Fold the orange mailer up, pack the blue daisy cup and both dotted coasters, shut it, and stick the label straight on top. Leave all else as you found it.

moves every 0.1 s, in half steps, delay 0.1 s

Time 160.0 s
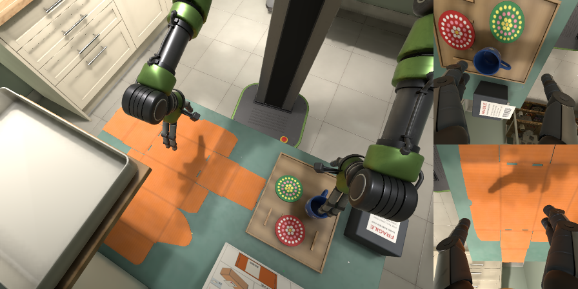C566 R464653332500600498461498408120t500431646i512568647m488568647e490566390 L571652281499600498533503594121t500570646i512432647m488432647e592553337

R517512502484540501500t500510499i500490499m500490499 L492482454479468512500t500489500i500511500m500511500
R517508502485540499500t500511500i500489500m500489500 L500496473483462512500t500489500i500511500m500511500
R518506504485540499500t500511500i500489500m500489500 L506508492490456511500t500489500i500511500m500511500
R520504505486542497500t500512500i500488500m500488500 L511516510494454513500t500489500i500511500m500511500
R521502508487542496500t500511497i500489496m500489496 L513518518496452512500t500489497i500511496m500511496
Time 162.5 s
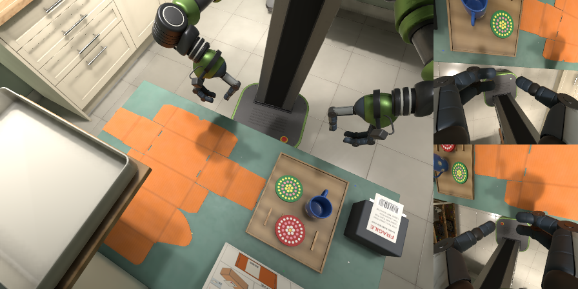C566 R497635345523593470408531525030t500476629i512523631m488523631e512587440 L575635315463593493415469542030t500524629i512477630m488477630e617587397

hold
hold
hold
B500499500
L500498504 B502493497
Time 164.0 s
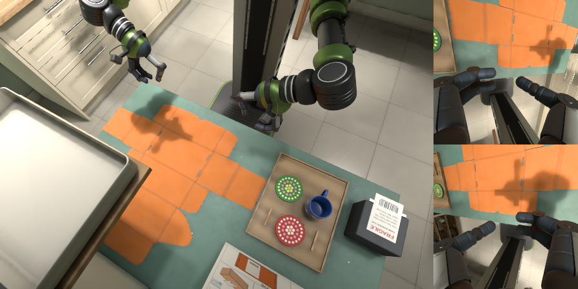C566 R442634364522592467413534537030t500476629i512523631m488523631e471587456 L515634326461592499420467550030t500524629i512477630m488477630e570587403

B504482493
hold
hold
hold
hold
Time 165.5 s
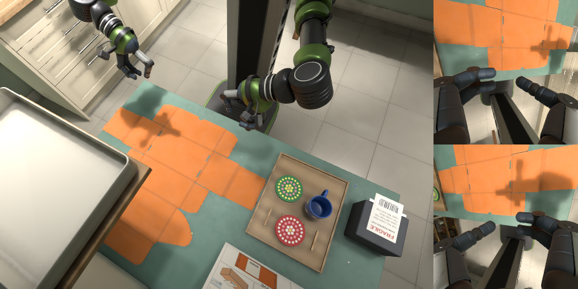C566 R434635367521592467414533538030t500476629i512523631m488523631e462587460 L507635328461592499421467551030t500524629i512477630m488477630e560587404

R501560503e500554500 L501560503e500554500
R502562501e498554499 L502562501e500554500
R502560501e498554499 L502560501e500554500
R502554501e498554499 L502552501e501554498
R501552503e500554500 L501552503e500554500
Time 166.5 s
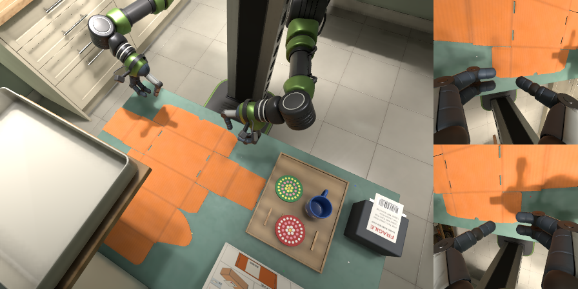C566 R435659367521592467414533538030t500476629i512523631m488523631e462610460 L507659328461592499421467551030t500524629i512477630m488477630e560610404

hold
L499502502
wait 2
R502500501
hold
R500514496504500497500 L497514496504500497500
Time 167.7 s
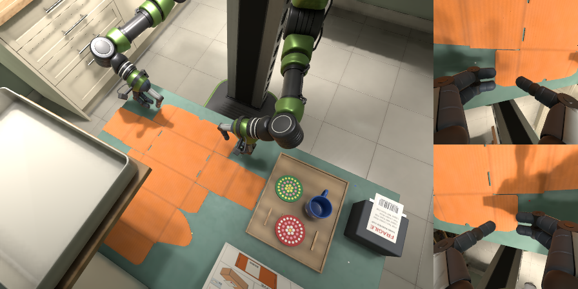C566 R433673364527594477416534543030t500476629i512523631m488523631e456614453 L504673325467594510419466547030t500524629i512477630m488477630e558614395

R497556487512500495500 L488556492512500495500
R503544495 L494544499
R505528498 L496530503501500498500
R504516502 L498518504
hold
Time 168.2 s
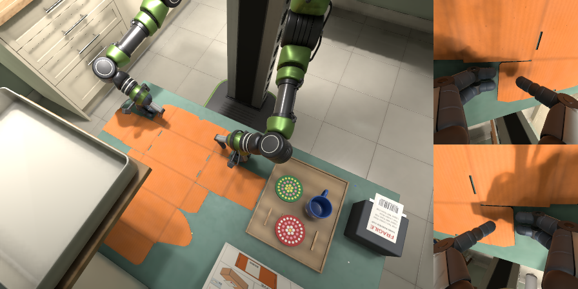C566 R432684361530594484418534545030t500476629i512523631m488523631e451612445 L502684323470594517418466545030t500524629i512478630m488478630e555612386

Li500499501m500499501
hold
hold
R507504499 L493504505
R512504495 L489504508i500498501m500498501
R516504495 L486504511
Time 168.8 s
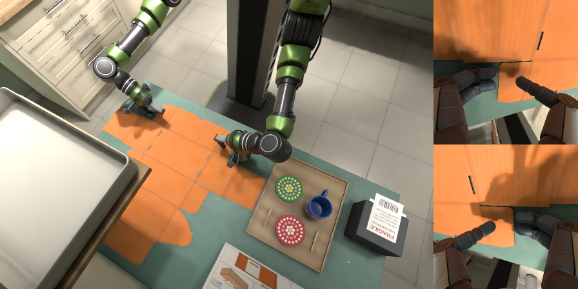C566 R432684361529594484417533546030t500476629i512523630m488523630e451612444 L502684323471594516417467545030t500524629i512477630m488477630e554612385

R517504493 L486504511
R516504495 L486504511
R515504496 L488504510i500501501m500501501
R513502497 L491502509
R510498498i500496500m500496500 L494498508i500504500m500504500
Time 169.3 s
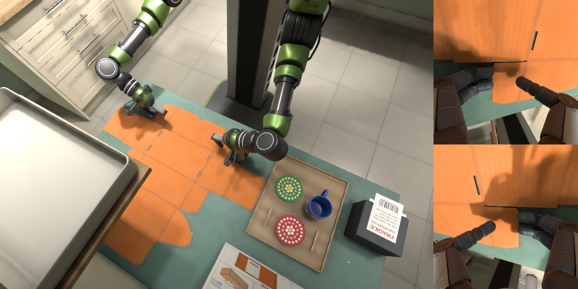C566 R434684360529594484417533546033t500476629i512526631m488526631e451612444 L499684324471595516417467545034t500524629i512473631m488473631e554612386

R509490500i500495500 L494492508i500505500m500505500
R510484498i500494500m500494500 L492484507i500506499m500506499
R510474498i500492499m500492499 L491474509i500507499m500508499
R513468497i500491498m500491498 L490468511i500509498m500509498
R518464495i500489497m500489497 L487464513i500510497m500510497
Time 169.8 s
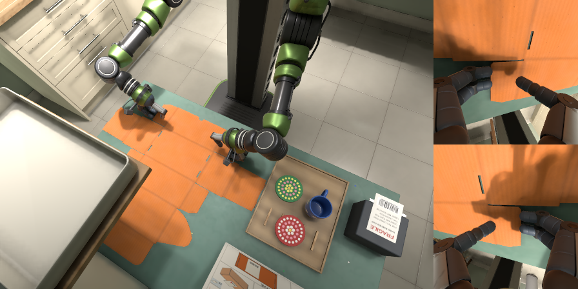C566 R435682359529594484418533546036t500476629i512529633m488529633e452613445 L499682324471594516417467545036t500524629i512472633m488471633e554612387

R521464493i500488496m500488496 L481464515i500511496m500511496
R530466488i500488496m500487496 L472466520i500512496m500512496
R537468485i500488496 L464470522
R545476482i500491498m500491498 L459476524i500508498m500509498
R546484480m500495500 L457484528m500505500
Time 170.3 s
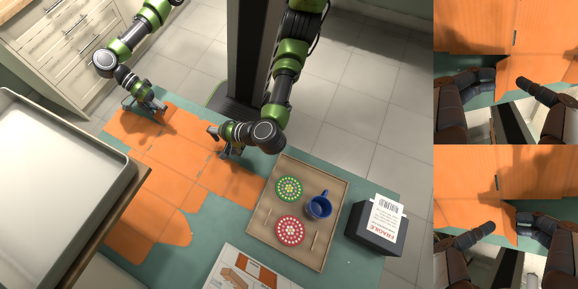C566 R438673358529594484417533545027t500476629i512520628m488520628e454613446 L495673326471594516417467545027t500524629i512480628m488480628e554613390

R548490479i500499501m500499501 L455490527i500501502m500501502
R548496479i500502503m500502503 L455494527i500498503m500498503
R546508480i500504504m500505504 L458508526i500496503m500496503
R540522482i500506504m500506504 L463522524i500494504m500494504
R533536487i500507504m500507504 L470536521i500493504m500493504
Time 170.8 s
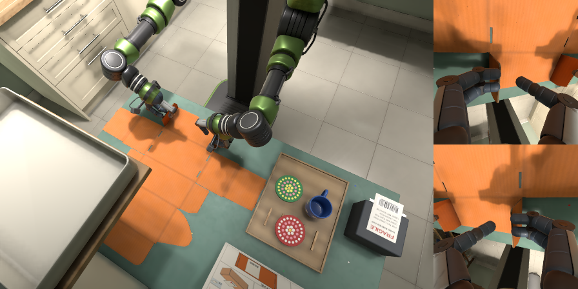C566 R448671353530594484417534545022t500476629i512515628m488515628e456613446 L486671331471594516417466545023t500524629i512484628m488485628e553613392

R529542487i500507503m500506502 L474542516i500493503m500493503
R526538488i500505501m500503500 L474538516i500495501m500496500
R526534488i500504501m500502500 L474534516
R525530490 L477530515i500497500
R520528492 L483528512
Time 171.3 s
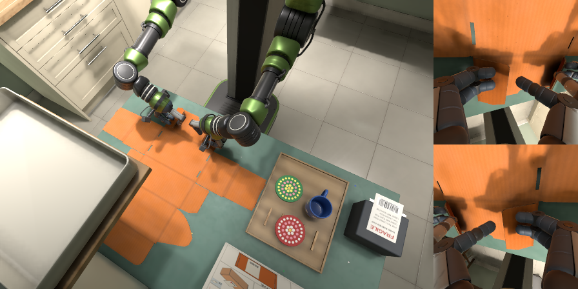C566 R453678350530594484418534545030t500476629i512523631m488523631e456613444 L481678335470594517418466545031t500524629i512476631m488477631e551613392

R513522495i500501500 L490522506
R507514499 L494514504i500501500m500501500
Ri500500501 L496510504
R504506500i500500501 L496506504i500501501
R502490505 L502490505
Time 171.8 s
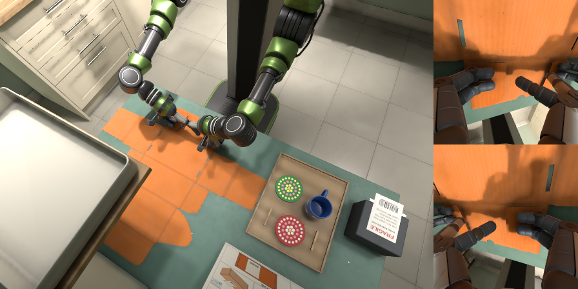C566 R456682348530594483418534545030t500477629i512525630m488523630e456612442 L478682336469594516418465545031t500523629i512475630m488477630e551612391

R499474511t500498501 L509474504i500501502
R492460521i500499501 L522460504t500502500i500501501
R485458530498500504500 L534458503496500498500t500501500i500501501
R478470527488502516500 L535470497482498500500
R475486519479504530500t500501500i500499500 L529486492463496502500i500501500
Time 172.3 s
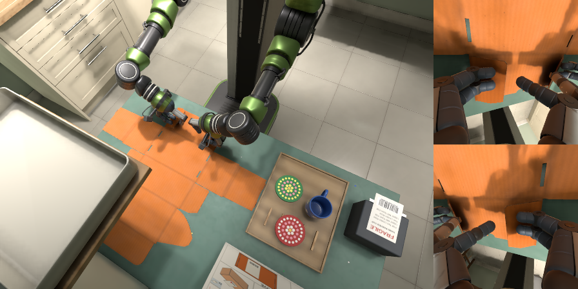C566 R454677351530594483418534545032t500475630i512524631m488523631e457613446 L481677336470594516418466545031t500525629i512476631m488477631e553613394

R472498511469506540500m500500499 L523498485450494502500
R471502508467508544500 L522502482443492503500i500500499
R471504508464508545500 L521504479443492503500
R472502506466508546500 L523504480443492503500
R472504506465508547500 L523504480443492503500
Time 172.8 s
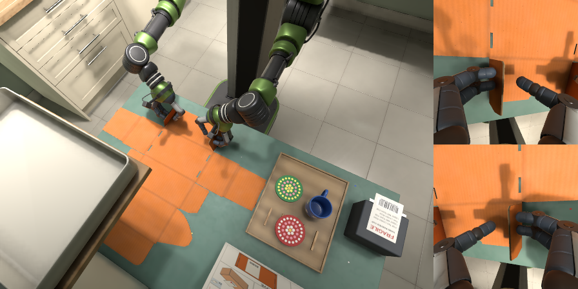C566 R448676353503593464412520544030t500476630i512523631m488523630e463615460 L486676332468593483416480551031t500525629i512477631m488477631e560615408

R472504506467508544500 L522504482445492502500
R481504506476506530500m500500501 L515502487461494503500
hold
R497500501495500506500 L503500499493500501500
hold
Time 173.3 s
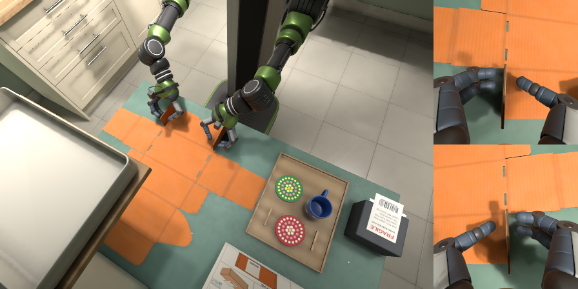C566 R442676354477582447411505546030t500476630i512523631m488523631e467615471 L490676328467582452414495551031t500525629i512477631m488477631e566615418

hold
R501498503
hold
hold
L500498504
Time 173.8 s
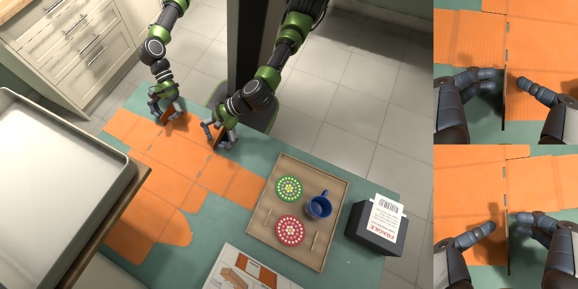C566 R442676354476581446411504545030t500476630i512523631m488523631e467615472 L490677327467581452414496551031t500525629i512477631m488477631e566615418

hold
hold
hold
Rt500505500i500495500m500495500 Lt500496500i500504500m500505500
Lt500495500i500505500
Rt500506500i500494500m500495500 Lt500495500i500505500m500505500
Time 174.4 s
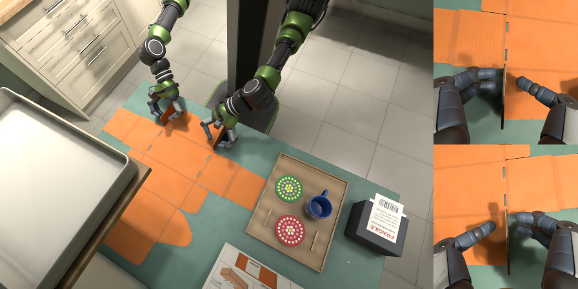C566 R442676354476581446411504545028t500477630i512522631m488522631e467615472 L490676328467581452414496551029t500524629i512477631m488478631e566615419

Rt500506500i500494500m500495500 Lt500495500i500505500m500505500
Rt500506500i500494500m500495500 Lt500495500i500505500m500505500
Rt500506500i500494500m500495500 Lt500495500i500505500m500505500
Rt500506499i500494499m500494499 Lt500495500i500505500m500505500
Rt500506499i500494499m500495499 Lt500495500i500505500m500505500
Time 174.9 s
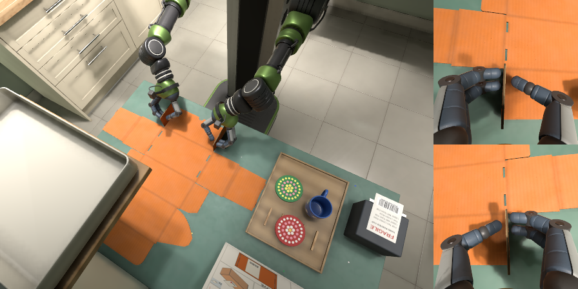C566 R442676354476581446411504545011t500486630i512513631m488515631e467615472 L490676328467581452414496551014t500516629i512485631m488486631e566615419

Rt500505500i500494500m500495500 Lt500495500i500505500m500505500
Rt500505500i500495500m500495500 Lt500495500i500505500m500506500
Rt500499500i500500499m500495500 Lt500495500i500505500m500506500
Rt500501499i500498499m500500499 Lt500497500i500505500m500501499
Rt500509494i500493496m500495497 Lt500493495i500505497m500506496
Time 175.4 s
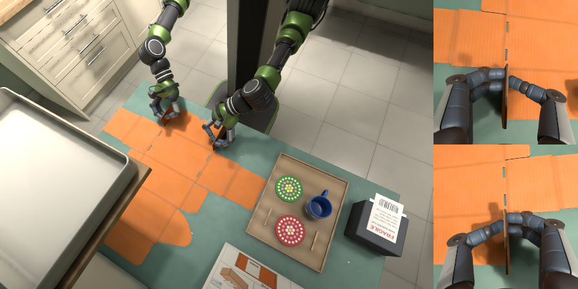C566 R442676354476581446411504545000t500491630i512509632m488508631e467615472 L490676328467581452414496551000t500509630i512492631m488492632e566615419

Rt500516488i500487493m500490493 Lt500487489i500510493m500511492
R500498500501500498500t500519484i500484490m500486491 Lt500482484i500514489m500515489
R501496498506500496500m500486491 L498496499506500496500m500515490
R498494499515500492500t500518486 L496494500514500494500t500483486i500515490
R496494513522500487500 L490492515524500487500t500483487
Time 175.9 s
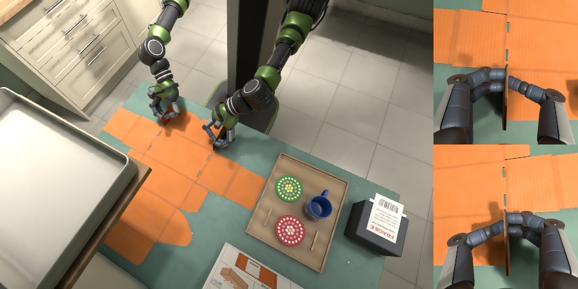C566 R442676354477582447411504546000t500493628i512508631m488508630e467615471 L490677328468582452414496551000t500507628i512493630m488493630e566615418

R490494533529500483500t500517486 L488492534529500486500
R489494550534500481500 L488492552533500483500
R489492559536500482500 L487490558534502481500
R489494559536500482500 L486492560536502482500
R489496559537498480500 L484494559536502482500
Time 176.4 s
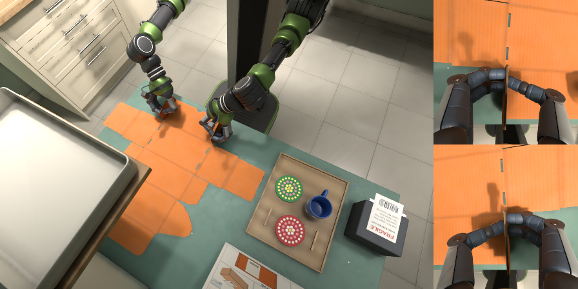C566 R440675360486593465412505547000t500494628i512508630m488508630e466615467 L488675334478593469413496549000t500507628i512493630m488493630e564615414

R488498556535498479500 L485496557538500483500
R488498556537498480500 L484496555536500482500
R489500557537500480500 L485498557538502483500
R489500553539500479500 L485500553538502481500
R489506530544500475500 L486504533545502478500
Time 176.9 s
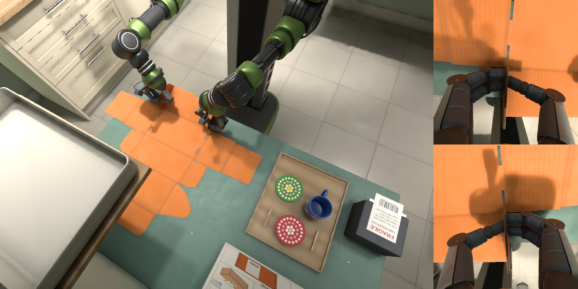C566 R438675373499599489412505548000t500493628i512508630m488508630e464615463 L486675347491599493412496548000t500507628i512493630m488493630e560615409

R488510505549500473500 L484508505550500476500
R489512486548500475500t500517487m500485490 L485512486549500478500
R490516479542498478500 L487516478543500481500
R490520479530498484500 L487520478531500487500
R492524480520498487500 L487524480521500490500
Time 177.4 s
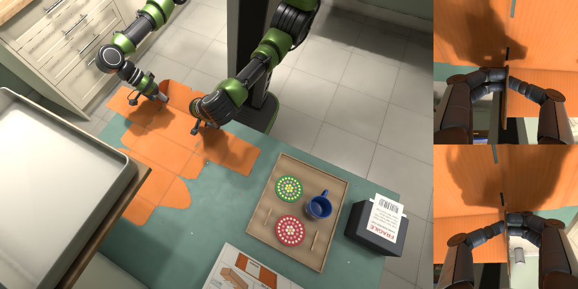C566 R435676375516597520413504550000t500494628i512508630m488508630e454613446 L484676349508597525412495547000t500507628i512492629m488492630e548613394

R493526483 L488526483
R494530486 L489530486
R495532487498500499500t500515489i500482488 L491532487499500502500t500485489m500517491
R496534489496500500500 L492534489496500503500
R498528495493500501500 L494530495494500504500
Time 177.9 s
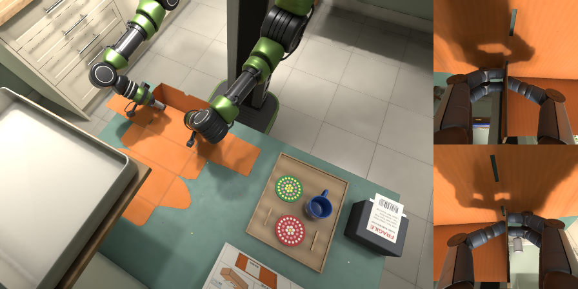C566 R433680371521594528413504550000t500495627i512509632m488508629e449610436 L481680345513593533412496547000t500506626i512492631m488492629e541609384

R499522497493500501500 L496524498t500485490i500517488
R501516503t500515491i500481486 L499516502496500504500
hold
hold
Lt500486491i500517487
